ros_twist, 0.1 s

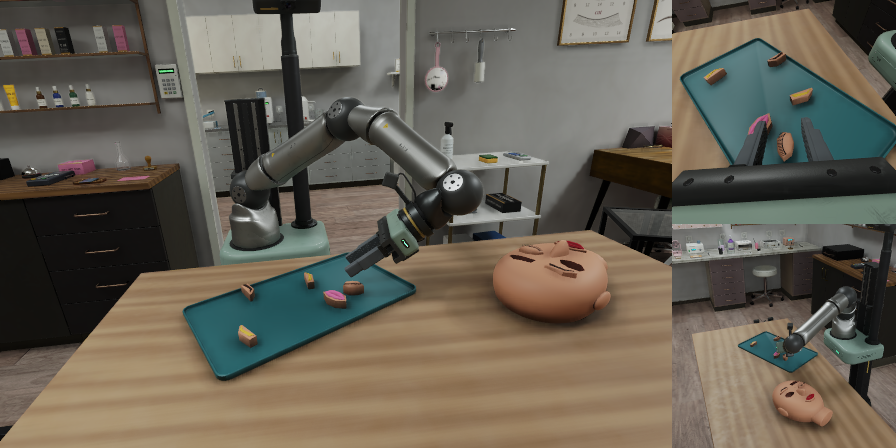R 509 229 65, -14 -81 -57, -98 17 0, 40. Camera 1112 142 363, -94 9 -34, 12 99 -5

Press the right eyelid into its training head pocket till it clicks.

twist: {linear: {x: 0.008, y: 0.003, z: -0.058}, angular: {x: 0.01, y: 0.01, z: 0.17}}
gripper: {position: 0.034}
